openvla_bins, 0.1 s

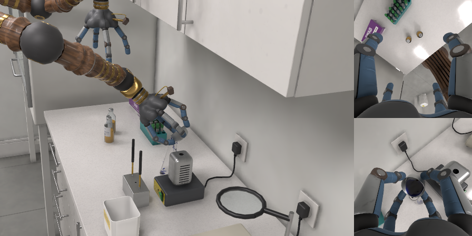R 6 52 1555, 70 67 27, -66 74 -14, 61, tips 0 -40 178, 40 0 178, 0 41 179, -40 0 178. L -308 -269 1736, -6 90 43, 40 42 -82, 195, tips 0 110 179, 110 0 179, 0 -110 179, -110 0 179. Camera 904, 6 -90 -43

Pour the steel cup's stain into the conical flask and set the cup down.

128 128 128 128 130 124 60 128 128 128 128 128 128 128 128 128 128 128 128 128 128 128 128 128 128 255 128 128 128 128 128 128 128 128 128 128 128 128
